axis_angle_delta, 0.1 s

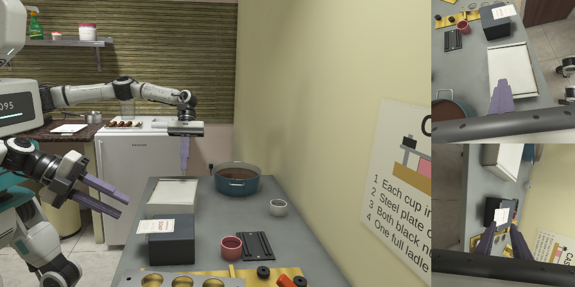R 603 -130 954, 80 28 -54, 50 18 84, 34. L 647 199 942, 12 -52 -85, -97 -24 0, 0. Base. Camera 981 -690 1306, -23 93 -28, 97 25 2

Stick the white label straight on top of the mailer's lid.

right position: 1.3 0.5 -2.4; rotation: 0.58 -0.77 0.26 0.1; gripper: 2.9
left position: 0.0 0.0 0.0
base: 0.0 0.0 0.0
